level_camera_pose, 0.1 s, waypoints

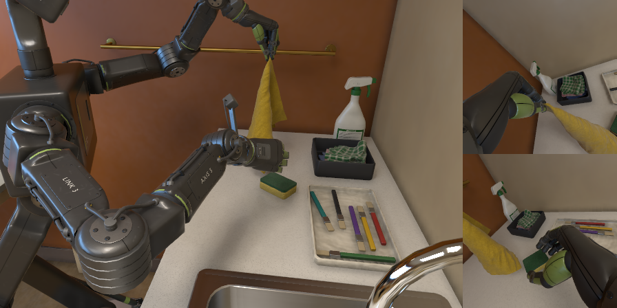R 82 402 785, -3 57 82, 100 0 3, 47, tips 15 15 125, 21 77 125, 4 77 125, -13 78 122, -28 80 109. L 111 206 1020, 22 97 2, -95 22 -24, 0, tips 13 -43 125, 17 -52 126, 4 -48 126, -12 -47 121, -28 -49 109. Base. Camera 1483, 0 46 89, 100 0 0
R520601446497557582600500503047t500500500i500500500m500500500r500500500l500500500 L528551505522597502405522476000t500500500i500500500m500500500r500500500l500500500 B500500500

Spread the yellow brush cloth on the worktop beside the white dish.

Ri500499500m500499500l500499500 L528552505t505473489i503517493m501507496
